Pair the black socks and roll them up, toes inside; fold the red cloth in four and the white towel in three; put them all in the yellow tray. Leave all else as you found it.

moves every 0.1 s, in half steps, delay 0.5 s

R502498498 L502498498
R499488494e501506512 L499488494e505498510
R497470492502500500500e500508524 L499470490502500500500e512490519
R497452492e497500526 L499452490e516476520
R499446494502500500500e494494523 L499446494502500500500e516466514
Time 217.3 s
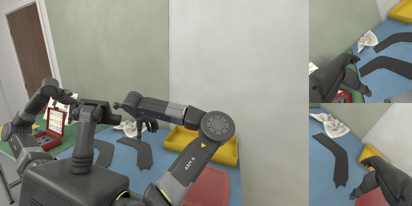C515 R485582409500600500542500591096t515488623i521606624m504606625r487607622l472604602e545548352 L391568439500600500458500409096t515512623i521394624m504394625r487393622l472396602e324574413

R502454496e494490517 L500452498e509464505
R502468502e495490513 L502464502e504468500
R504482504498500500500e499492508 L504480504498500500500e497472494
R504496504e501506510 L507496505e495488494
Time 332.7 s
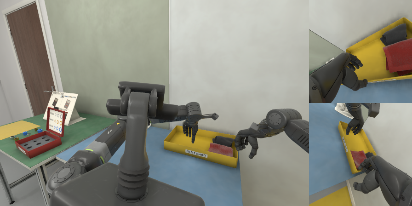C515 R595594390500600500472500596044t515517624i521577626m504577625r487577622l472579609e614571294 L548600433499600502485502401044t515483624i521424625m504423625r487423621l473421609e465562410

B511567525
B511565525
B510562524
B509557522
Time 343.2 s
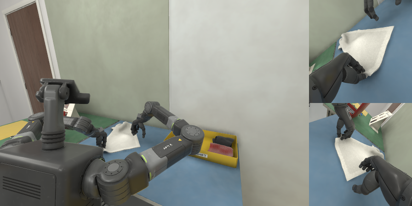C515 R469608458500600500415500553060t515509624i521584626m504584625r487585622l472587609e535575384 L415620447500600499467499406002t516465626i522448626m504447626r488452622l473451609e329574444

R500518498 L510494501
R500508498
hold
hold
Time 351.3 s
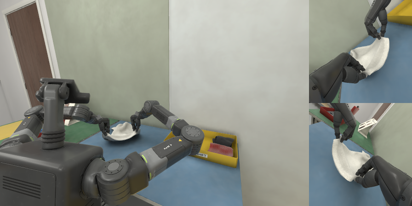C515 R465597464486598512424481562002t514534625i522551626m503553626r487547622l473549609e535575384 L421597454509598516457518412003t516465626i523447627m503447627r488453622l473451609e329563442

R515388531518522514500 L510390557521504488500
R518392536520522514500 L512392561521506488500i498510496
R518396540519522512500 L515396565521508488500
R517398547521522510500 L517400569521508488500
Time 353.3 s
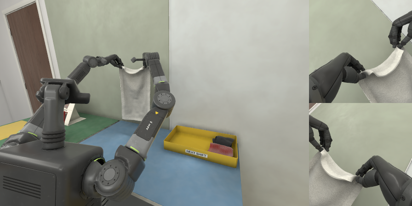C515 R483499509485560579489420559002t514535625i522551626m504554627r487547622l473549609e506540397 L438499521552560561461580455002t516464626i522446627m503447627r488453622l473451609e361541440

hold
R498500496 L498500496
hold
L498498496
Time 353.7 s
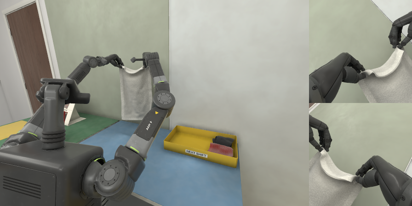C515 R483499509486559579490419558002t514535625i522551626m504554627r487547622l473549609e506540397 L438499521552559561462581455002t516464626i522446627m503447627r488453622l473451609e361542440

hold
hold
hold
hold
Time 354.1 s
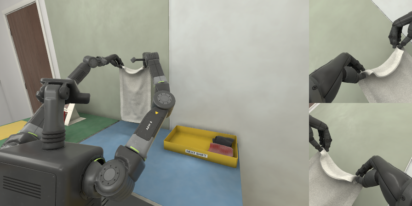C515 R483499509486559579490419558002t514535625i522551626m504554627r487547622l473549609e507540397 L438499521552559561462581455002t516464626i522446627m503447627r488453622l473451609e361542440

L500498496 B500495498
B499486494
B498474490
B497463485
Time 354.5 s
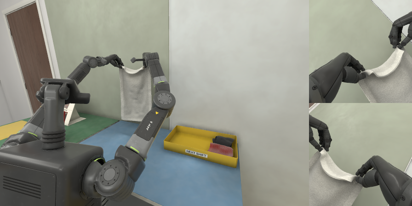C515 R483499509486559579490419558002t514535625i522551626m504554627r487547622l473549609e507540397 L438499521552559561462581455002t516464626i522446627m503447627r488453622l473451609e360542440

B496453481
R507498493 B495446478
B494440477
B494436475
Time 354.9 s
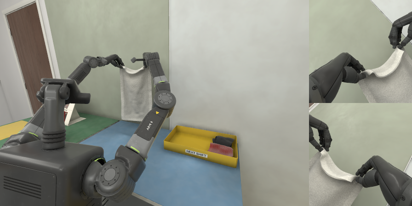C515 R485499508487559579490420558002t514535625i522551626m504554627r487547622l473549609e509540396 L440500520553559561462581455002t516464626i522446627m503447627r488453622l473451609e363542440

B494435474
B494436474
B494438475
B494443477
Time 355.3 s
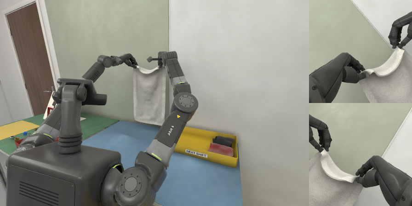C515 R513499496491559580493419559002t514535625i522551626m504553626r487547622l473549609e530540384 L469499511556559558459581457002t516464626i522446627m503447627r488453622l473451609e387542435

B495450480
B496459483
B498470488
B499481492
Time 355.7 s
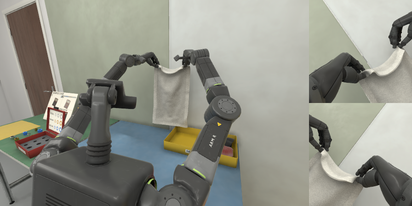C515 R551499478497559581498419559002t514535625i522551626m504553626r487547622l473549609e559540364 L508499496560559554456581460002t516464626i522446627m503447627r488453622l473451609e420542426

hold
hold
hold
hold
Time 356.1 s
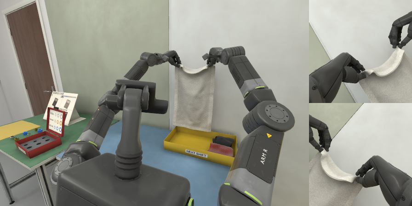C515 R580499460502559581502419559002t513535625i522551626m504553626r487547622l473549609e581540347 L539499481563559550453581463002t517464626i522446627m503447627r488453622l473451609e445542417

hold
hold
hold
hold
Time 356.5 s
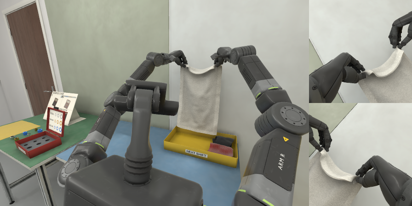C515 R586499457503559581502419559002t513535625i522551626m504553626r487547622l473549609e585540343 L544500478564559549453581464002t517464626i522446627m503447627r488453622l473451609e451542416

hold
hold
hold
R500498496 L500498496
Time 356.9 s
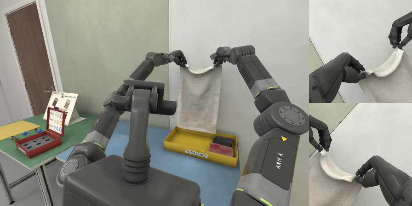C515 R586499457503559581502419559002t513535625i522551626m504553626r487547622l473549609e586540343 L544499478564559549453581464002t517464626i522446627m503447627r488453622l473451609e451542415

hold
hold
hold
hold
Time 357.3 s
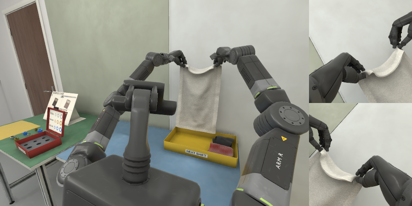C515 R586499457503559581502419559002t513535625i522551626m504553626r487547622l473549609e586540343 L544499478564559549453581464002t517464626i522446627m503447627r488453622l473451609e451542415

hold
hold
hold
hold
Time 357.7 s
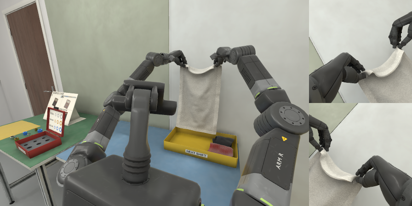C515 R586499457503559581502419559002t513535625i522551626m504553626r487547622l473549609e586540343 L544499478564559549453581464002t517464626i522446627m503447627r488453622l473451609e451542415

hold
hold
hold
hold
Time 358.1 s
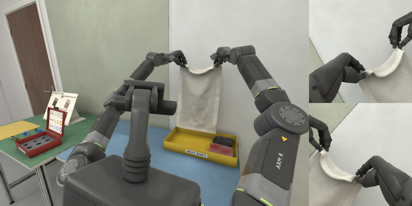C515 R586499457503559581502419559002t513535625i522551626m504553626r487547622l473549609e586540343 L544499478564559549453581464002t517464626i522446627m503447627r488453622l473451609e451542415

hold
hold
hold
hold
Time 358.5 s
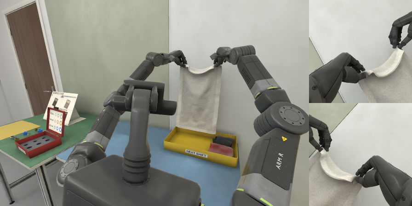C515 R586499457503559581502419559002t513535625i522551626m504553626r487547622l473549609e586540343 L544499478564559549453581464002t517464626i522446627m503447627r488453622l473451609e451542415

hold
hold
hold
hold
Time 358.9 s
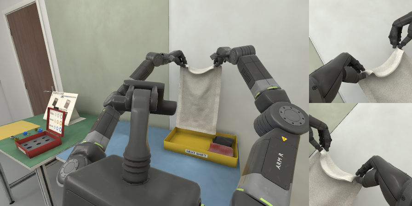C515 R586499457503559581502419559002t513535625i522551626m504553626r487547622l473549609e586540343 L544499478564559549453581464002t517464626i522446627m503447627r488453622l473451609e451542415

hold
hold
R496518496 L496518496
R493542493498500500500 L491542495500500502500
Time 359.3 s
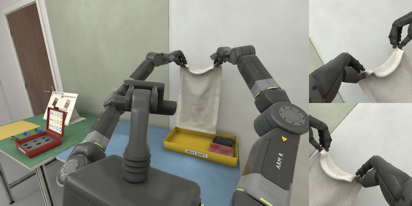C515 R586499457503559581502419559002t513535625i522551626m504553626r487547622l473549609e586540343 L544499478564559549453581464002t517464626i522446627m503447627r488453622l473451609e451542415

R491570489496500500500 L489570491498500502500
R486584483494500501500 L486586483496500504500
R481590470492500501500e550536461 L483592470495500507500
R475584456490500501500 L477584456493500509500e441540516
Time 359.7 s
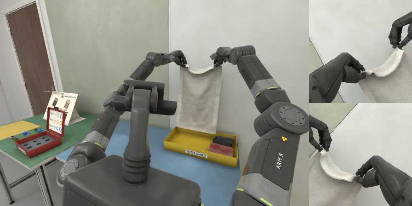C515 R586500457503559581502419559002t513535625i522551626m504553626r487547622l473549609e586540343 L544500478564559549453581464002t517464626i522446627m503447627r488453622l473451609e451542415

R470576443486500499500 L472576443491502511500e443530510
R468570439484500500500 L469570437491502511500e446524506
R466570439484500502500 L469570437491500513500
R466570439484498502500 L467570437489500513500
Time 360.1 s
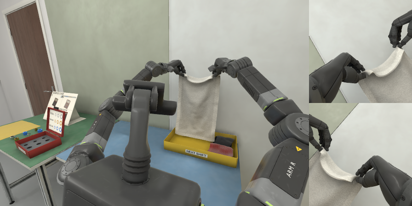C515 R584515455503562579503421562002t513535625i522551626m504553626r487547622l473549609e595547338 L542515476562561549452579462002t517464626i522446627m503447627r488453622l473451609e442551421

R467570437484498500500 L469570437489500513500
R467568437484500500500 L469568437489502511500
R465568437484500502500 L469570435491502513500
R468568443486500501500e515514468 L470568443491500513500e465514496
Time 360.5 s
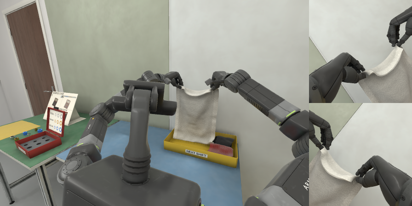C515 R578532443503569573503427568002t513535625i522551626m504553626r487547622l473549609e603552328 L536532464558568545446573458002t517464626i522446626m503447627r488453622l473451609e430558423

R483560470488500499500 L485560469493500511500e482512498
R502552504490500499500 L502552504495500507500e498514502
R523544546 L525544546
R538536575 L538534575498502502500
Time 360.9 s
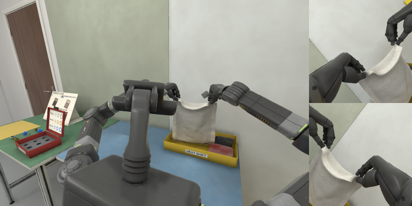C515 R571547430503576565503435576002t513535625i522551626m504553626r487547622l473549609e609556320 L529548451552576540440565453002t517464626i522447626m503447627r488453622l473451609e420562424

R543530584 L543530584
R543530584e485516548 L543530584500500500500
R541528582e481510548 L542528580
R543528582 L542528580
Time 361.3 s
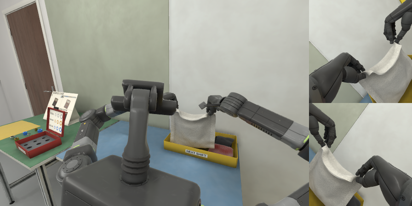C515 R569560426503581559503441581002t513535625i522550626m504553626r487547622l473549609e611560316 L527560447547580537437559450002t517465626i522447626m503447627r488453622l473451609e416566423

R542530580500500500500 L540530580
R538538575498500500500 L538538575500500500500e557512504
R525554552494500501500 L525554552496500504500e542512502
R513572529488500499500 L515570527493500511500
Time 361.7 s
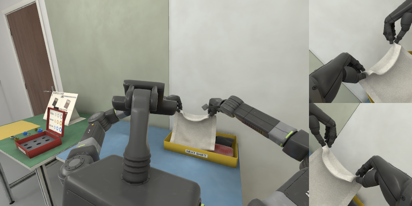C515 R578568444502581558503442581002t513535625i522550626m504553626r487547622l473549609e608564325 L537568465546581535436558450002t517465626i522447626m503447627r488453622l473451609e424570426

R503584510484500500500 L507586509489500515500
R496590496480500500500e492520519 L500590496488500517500
R488580477474500501500 L487578475486498520500i498510497
R475558454470500501500 L477560452482498522500
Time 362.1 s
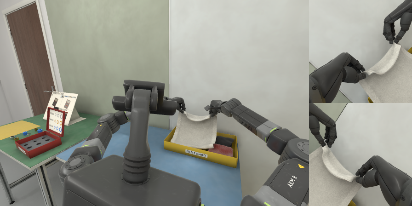C515 R586574459502582557503443582002t513535625i522550626m504553626r487547622l473549609e603566337 L544575480546582535435558450002t517465626i522447626m503447627r488453622l473451609e435573427

R463538435470500501500 L469542435480500524500m501504498
R460526428470500501500 L464534427481502526500e482488500
R463514429472498501500 L465526429484506524500e482486500
R468504439476496500500 L469520437488508517500e482492500
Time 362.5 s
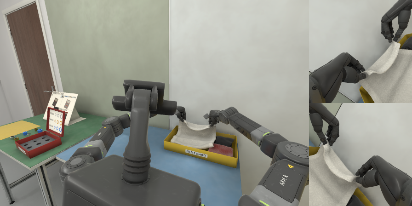C515 R587595462502589545503455589002t513535625i522550626m504552626r487547622l473549609e601571341 L546595483536589527429545445002t516465626i522447626m503447626r488453622l473451609e440577427

R473494455484494500500 L477514452489506513500
R481496468488496501500 L482510466493504509500
R490494481494498501500 L490504481496504504500
L495500492498502502500
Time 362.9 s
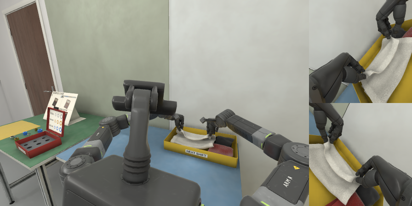C515 R581603450501596528504472596002t513534626i522550626m504552626r487547622l473549609e603570338 L540604471522596516424527441003t516466627i521449626m504448626r488453622l473451609e436577427

hold
hold
hold
R500498498
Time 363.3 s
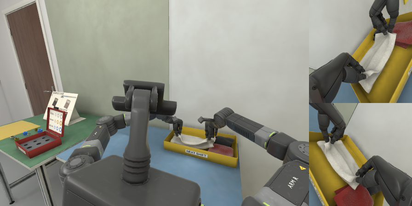C515 R575604439500599514501486599002t513534626i522550626m504552626r487547622l473549609e604568335 L534608460512599508419515443003t516467627i521449626m504448626r488453622l473451609e432576427

L500496500
hold
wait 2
Rt502511497i499497499m500499499r500503500l499502500 Lt500487496i500505498m500501499r499498500l499497501
R498498496t502500499i499508501m500509500r500511501l497512501 L498496496t499499498i500493501m500491500r499492500l497487502
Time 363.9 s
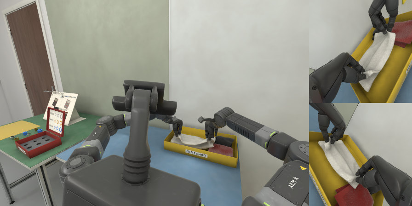C515 R575603439500599514501486599002t513534626i522550626m504552626r487547622l473549609e604567335 L534608460511599508419514444003t516467627i521449626m504448626r488453622l473451609e432576427

R497498494498500500500t502487499i500521501m500519500r498524500l498524501 L497498494t499511498i500480500m500481500r499473502l499480501
R495498494t502483499i499523500m500521500r499525500l501524500 L497498494498500502500t499516498i499479500m500478500r499473500l500478500
R495498494t500485500i499519499r501516499 L497498494t500515499i499483499m500486499r501482499l501486499
R495498494498500500500i500510499m500507500r502508499l502508499 L497498494i500491499m500493499l502492499
R497498492 L495498492t500503500l501495499
R495498492i500501499 L495498492498500502500i500499500
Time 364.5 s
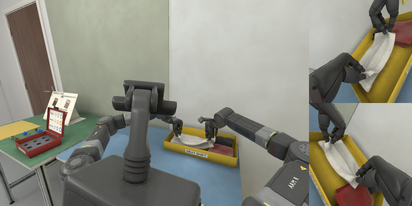C515 R575603439500599514501486599003t513535625i522551626m504555625r487551622l471553610e605567335 L534608460512599508419514444005t516466626i522447626m504445626r487450622l471447610e432576427

R497498492498500500500 L495498492
R497496494 L497496492
R495486490498500498500 L495486490500500502500
R490472485498500498500e496482500 L493472487
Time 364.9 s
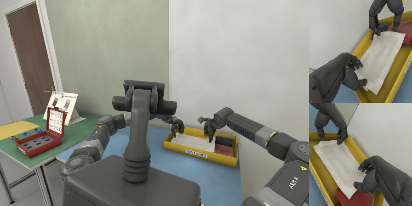C515 R575604438500599513501487599042t515518625i521576626m504575626r487575622l472577610e605567335 L534608459511599507418513444042t515482624i521425626m504425625r487424622l472425610e432576427

R487452475498500500500e497474494 L488452477498498502500
R486440465498502500500e500468484 L479438468
R485438449500504500500e507470471 L465432457500496500500
R483444435502506500500e512476463 L454436448502492500500
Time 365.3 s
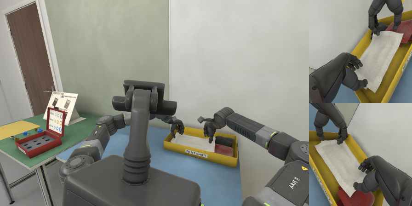C515 R574604437500599511501489599044t515517625i521577625m504576626r488577621l473579610e605567334 L533608458509599506418511443044t515483624i521424626m504423625r488423622l472422609e432576427

R482452421502508500500e517478450 L444440441502490498500
R481456415502510500500e517480448 L441442438502488498500
R481458415504510500500e514482444 L439446438502488498500
R482462423504510500500e511484451 L444452441502490498500
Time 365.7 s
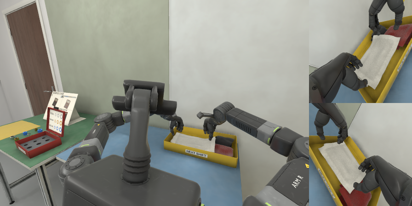C515 R572595432500600510501490600044t515517625i521577625m504576626r488577621l473579610e605562332 L530599454508600505419510443044t515483624i521424626m504423625r488423622l472422609e430571426

R488474441502508500500 L457466456500492498500
R492484465 L473476473
R496488482 L486484485500498500500
hold
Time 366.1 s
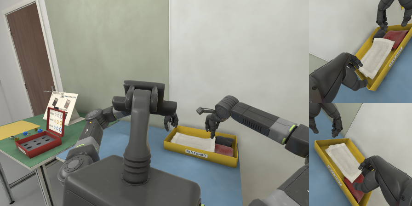C515 R569585417501599512507488599044t515517625i521577625m504576626r488577621l473579610e608557321 L520587442509599508423512437044t515483624i521424626m504423625r488423622l472422609e420565424

R498498496500500500500
hold
hold
hold
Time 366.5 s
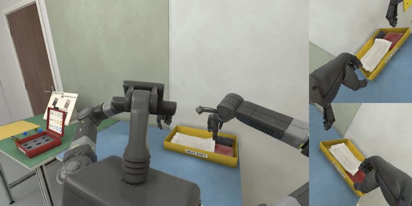C515 R566579405502599514512486598044t515517625i521577625m504576626r488577621l473579610e610554313 L511579433511599509427514433044t515483624i521424626m504423625r488423622l472422609e413561422

hold
hold
hold
hold
